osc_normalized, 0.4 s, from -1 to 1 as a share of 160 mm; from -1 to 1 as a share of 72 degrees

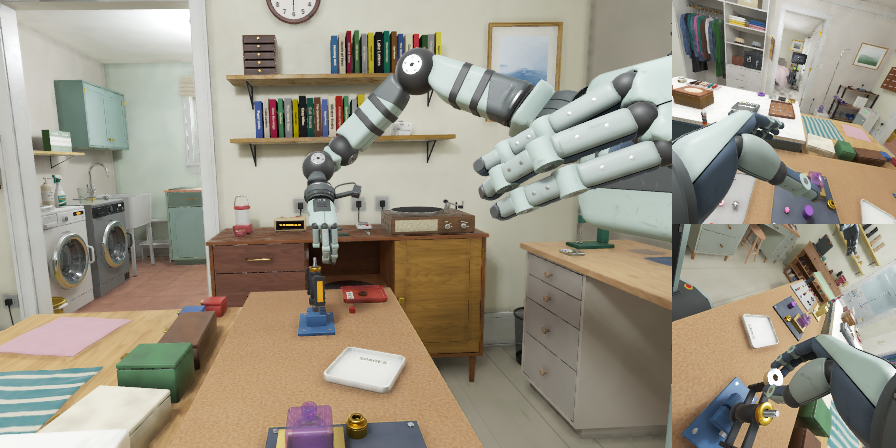R 474 -347 155, 1 0 -100, 8 100 0, 19, tips 12 18 105, 21 49 106, 5 50 105, -8 35 48. L 419 220 330, 29 -83 -48, -95 -30 -4, 81, tips 13 10 103, 18 -89 104, 3 -89 105, -11 -90 102. Base. Camera 593 450 338, -17 -98 -14, -99 17 -2

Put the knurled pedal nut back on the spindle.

[0.137, -0.168, 0.092, 0.000, -0.001, 0.198, 0.90, 0.000, 0.000, 0.000, 0.000, 0.000, 0.000, 0.000, 0.000, 0.000, 0.000, 0.000, 0.000, 0.001, -0.003, 0.000, 0.000, 0.000, 0.000, -1.00, 0.000, 0.000, 0.000, 0.000, 0.000, 0.000, 0.000, 0.000, 0.000, 0.000, 0.000, 0.000, 0.000, 0.000, 0.000]
